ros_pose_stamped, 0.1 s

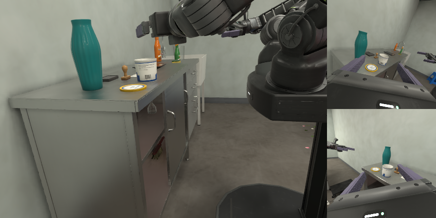R 314 -298 1116, 76 64 -7, 63 -71 33, 110. L 438 259 1116, 58 -81 -7, -81 -58 4, 110. Camera 251 861 1092, 29 -90 -31, -96 -28 -7
right_pose: {position: {x: 0.3137, y: -0.2975, z: 1.1159}, orientation: {x: -0.634, y: -0.364, z: -0.671, w: 0.122}}
right_gripper: {position: 0.1100}
left_pose: {position: {x: 0.4377, y: 0.2592, z: 1.1164}, orientation: {x: 0.655, y: -0.324, z: 0.600, w: 0.324}}
left_gripper: {position: 0.1100}

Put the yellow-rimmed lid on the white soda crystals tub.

idle: true
